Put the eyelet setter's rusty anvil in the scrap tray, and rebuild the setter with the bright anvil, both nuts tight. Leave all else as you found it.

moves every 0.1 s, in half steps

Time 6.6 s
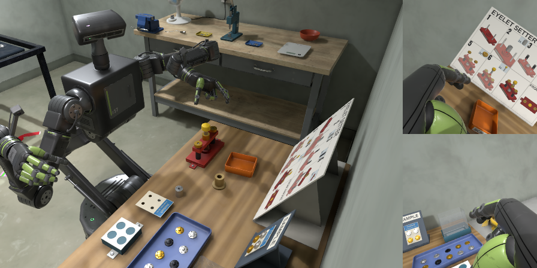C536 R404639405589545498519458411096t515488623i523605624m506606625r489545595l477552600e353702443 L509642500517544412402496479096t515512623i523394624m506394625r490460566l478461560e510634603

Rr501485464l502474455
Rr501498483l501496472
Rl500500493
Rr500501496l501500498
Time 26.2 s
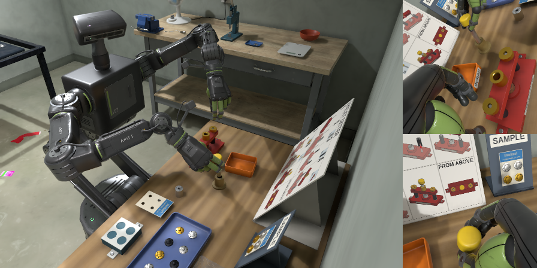C536 R513663438559574532548500412008t518538621i523561624m506561623r490543556l478542551e401646421 L511655498500600500476500597036t515479624i523428626m506427625r490460566l479461560e504613598

Ri498490497m500495498
Rt498507499i499493499m500493498
Rt499507498
R500498503499500502500t499510497m500493498
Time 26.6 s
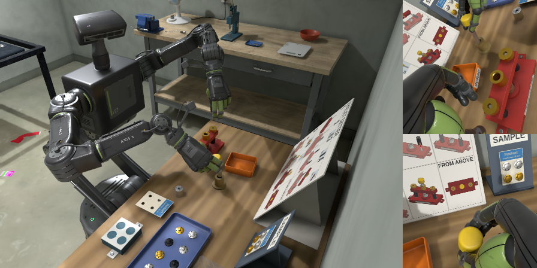C536 R512663438559574532548500412008t516536623i523559624m506559623r490543556l478542551e401647421 L511655498500600500476500597036t515479624i523428626m506427625r490460566l479461560e504613598

R504494505493500510500t499512496m500493497
R507490508487500517500t499510497
R510488510483500522500t499508498m500494498
R508488509486500522500t499507498i500496499m500495498
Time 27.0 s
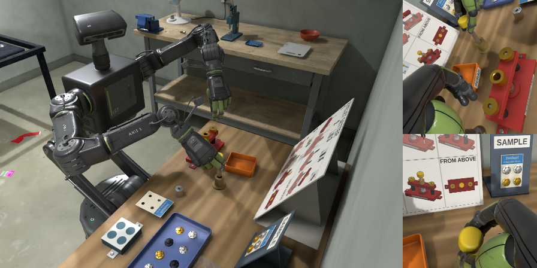C536 R514662440548584525548498412008t516536623i523559624m506559623r490543556l478542551e407643423 L511655498500600500476500597036t515479624i523428626m506427625r490460566l479461560e504613598

R504490505490500513500t499506499i500497500
Rt498504499i500499500m500498499
Rt498502500i500499500m500499500
R499498502t499501500i499500500l500500501
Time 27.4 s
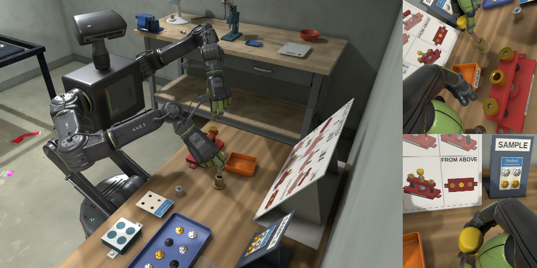C536 R514662440545586522548497412011t514534624i524560625m506560624r490543556l478542551e410641425 L511655498500600500476500597036t515479624i523428626m506427625r490460566l479461560e504613598

R499498502t500499500i500501500m500501500r500500501l501499502
R498498499t501499500i500501500m500501500r500499503l501499503
R498498496t501500500r500499504l501499503
R500498497i500499500m500500501r500499503l500499503
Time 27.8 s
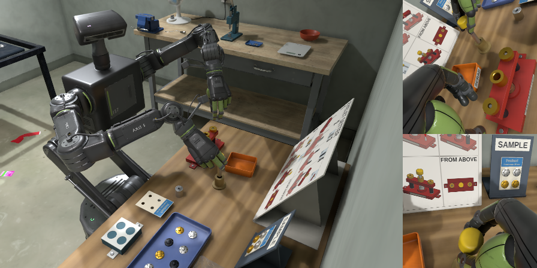C536 R514662439545586522548497412013t515533624i523561625m506561624r490542560l479540554e410641425 L511655498500600500476500597036t515479624i523428626m506427625r490460566l479461560e504613598

Rt501503500i500498500
R499498502
Rt500502500
Rt500503499i500497499m500499499
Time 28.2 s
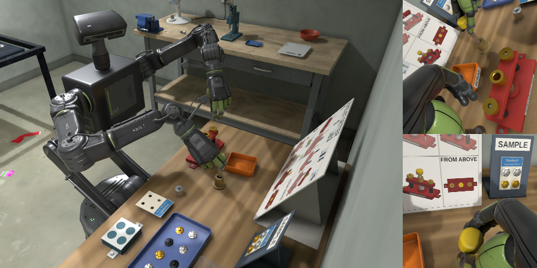C536 R514662439545586522548497412013t515533624i524561625m506561625r490541561l478540555e410641425 L511655498500600500476500597036t515479624i523428626m506427625r490460566l479461560e504613598

Rt501507498i499495499m500497499
Rt502511496i499493498m500495498r500500498l501501498
Rr500500497
R497496500l501501498
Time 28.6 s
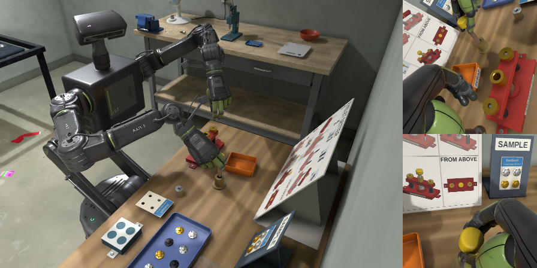C536 R514662439545586522548497412009t515535623i524560625m507559624r490542559l479541553e410641425 L511655498500600500476500597036t515479624i523428626m506427625r490460566l479461560e504613598

R496494499r500501498l500501498
R495492496t501510498r500501498e494494498
Rl500501498e496490499
hold
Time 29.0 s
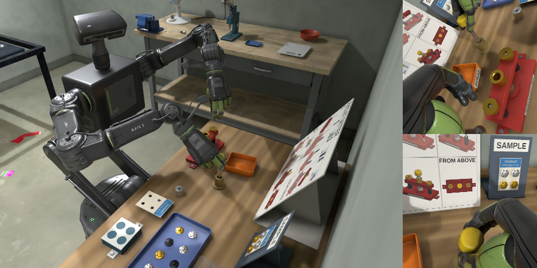C536 R514662438545586522548497412010t515535624i524560625m507559624r490542557l478542551e409640424 L511655498500600500476500597036t515479624i523428626m506427625r490460566l479461560e504613598

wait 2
R496498502
hold
R497500500
R497502500
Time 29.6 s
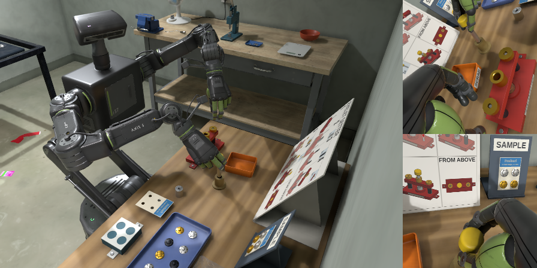C536 R514662438545586522548497412010t515535624i524560625m507559624r490542556l478542551e409640424 L511655498500600500476500597036t515479624i523428626m506427625r490460566l479461560e504613598

R497506500
R499508502
hold
Rt502510497r499501499
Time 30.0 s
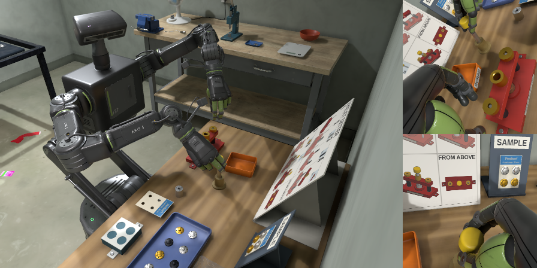C536 R514664438545586522548497412010t515535624i524560625m507559624r490542556l478542551e409641424 L511655498500600500476500597036t515479624i523428626m506427625r490460566l479461560e504613598

hold
hold
R500500507492500504500
R503504512482500507500
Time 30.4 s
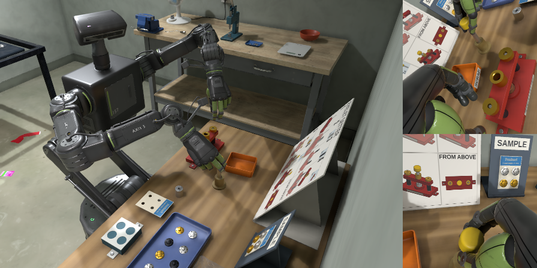C536 R514664439544587520548496412009t515535624i524560625m507559624r490543556l478542551e409640424 L511655498500600500476500597036t515479624i523428626m506427625r490460566l479461560e504613598

R501510511485500506500
R501514506
R499518502
R497518500
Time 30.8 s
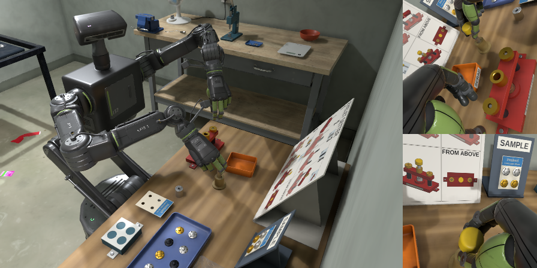C536 R514668440542590514548492413009t515535624i524560625m507559624r490543556l478542551e412641425 L511655498500600500476500597036t515479624i523428626m506427625r490460566l479461560e504613598

R496510502
hold
hold
R499498502t501505499i499497499m500497499
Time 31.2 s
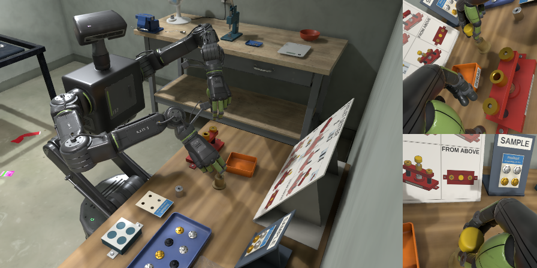C536 R514669440542590514548492413010t515535624i524560625m507559624r490543556l478542551e411642425 L511655498500600500476500597036t515479624i523428626m506427625r490460566l479461560e504613598

Rt500499500i500499500m500499500
Rt500498500i500502500m500502500
Rt500496500i500504500m500504500
Rt500490500i500511500m500511500r500499502l500499501
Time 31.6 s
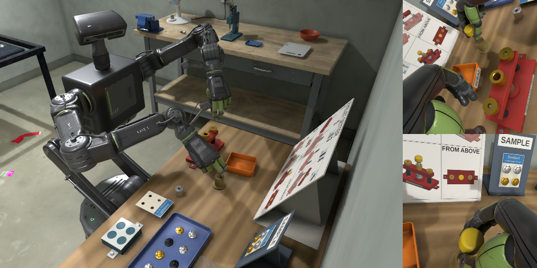C536 R514669440542590515548492413017t514531624i524564625m507563624r490543556l478542551e411642425 L511655498500600500476500597036t515479624i523428626m506427625r490460566l479461560e504613598

Rt501481500i500518500m500517501r501496503l501497503
Rt500486500i500513500r500499505l500499504
Rr500499504l500499503
Rt500498500r500501505l500499505
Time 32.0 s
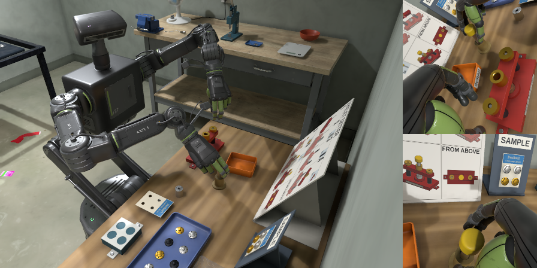C536 R514669440542590515548492413048t515516624i524579625m507578625r490541561l478540555e411642425 L511655498500600500476500597036t515479624i523428626m506427625r490460566l479461560e504613598

hold
Rr500500503l501500504
hold
R499492502r500499501 L497500500500508500500
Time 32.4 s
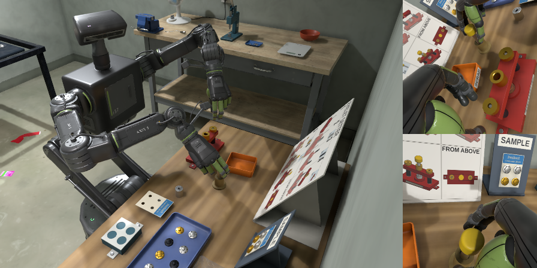C536 R514669440542590515548492413049t515515624i524579625m507578625r490541565l479539559e411642425 L511655498500600500476500597036t515479624i523428626m506427625r490460566l479461560e504613598

R499482502r500499501 L497502498500522500500
R497466500r500500501 L496506495500532500500
R496452499 L498508493500536500500
R493444500t500505500i500495500m500495500 L498506493500536500500e511522486
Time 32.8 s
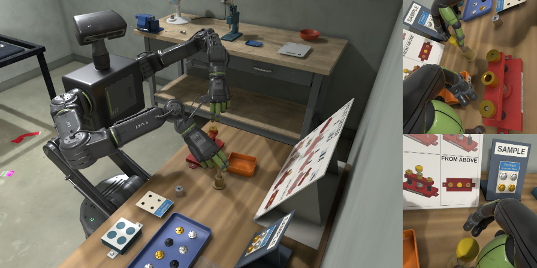C536 R514661440542590515548492413048t515515624i524578625m507578625r490540566l479539560e412639426 L511657497500600500500500600036t515479624i523428626m506427625r490460566l479461560e506618596

R490438503497498500500 L496506495500536500500
R486450512495490504500t500505500i500495500m500495500 L496506495500536500500
R483474525491480508500i500499500m499499500 L496506495499536502500
R482494534490472513500t500507499i499497500m499497499r500500498l500500498 L496506495499536502500
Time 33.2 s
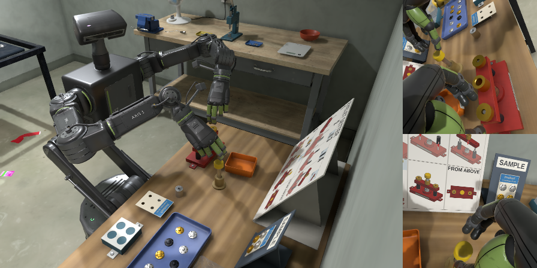C536 R511654443536592514557490419037t515521624i524573625m506573625r490540566l479539560e411634426 L510658495500600499527501596036t515479624i523428626m506427625r490460566l479461560e508623592

R479502537489468514500t500501500i500499500m500498500r499500500l500500499e493488500 L496506495500536500500
R478504539487468513500t500505499i500497499m500496499r500500499l500500499 L496506495500536500500e504512465
R478504541489468511500t500498500i500501500m500501500r500500501l500500501 L496504495500536500500
R477504543489468511500 L496504495500528500500
